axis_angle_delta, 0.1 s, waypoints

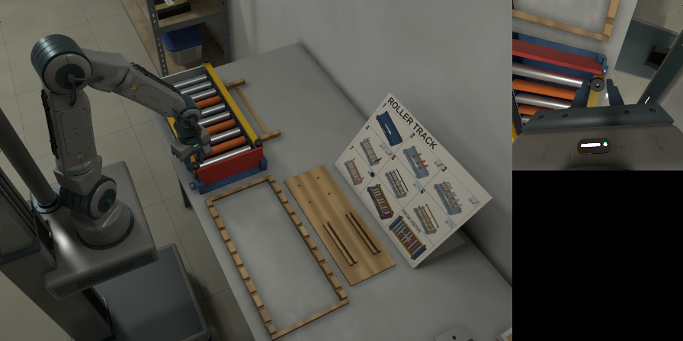R 363 62 908, 0 0 -100, -94 -34 0, 33. Base. Camera 187 -786 1967, 25 56 -79, 91 -41 0

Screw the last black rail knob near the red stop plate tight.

position: 0.0 0.0 0.0; rotation: 0.00 0.00 1.00 30.0
base: 0.0 0.0 0.0
